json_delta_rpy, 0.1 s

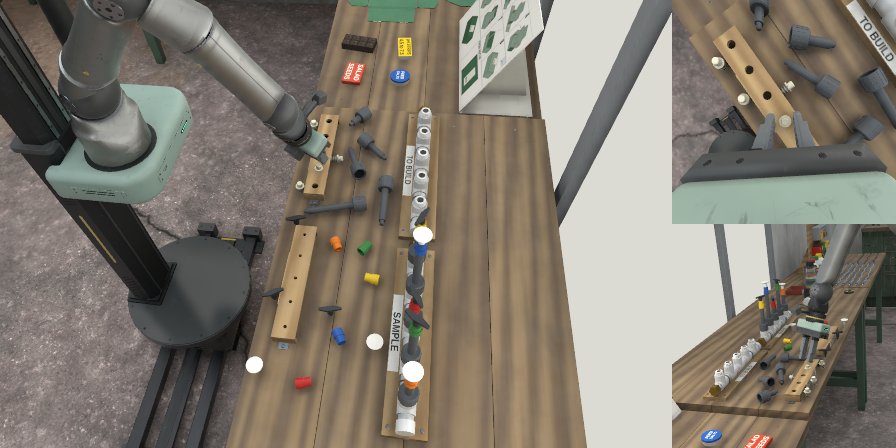R 485 67 67, 21 35 -91, 87 -50 1, 25. Camera 700 -746 959, -13 57 -81, 99 15 -5

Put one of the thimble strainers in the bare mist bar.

{"arm": {"position": {"x": -0.2, "y": -0.4, "z": -6.1}, "rotation": {"roll": -0.1, "pitch": 0.2, "yaw": 0.0}}}
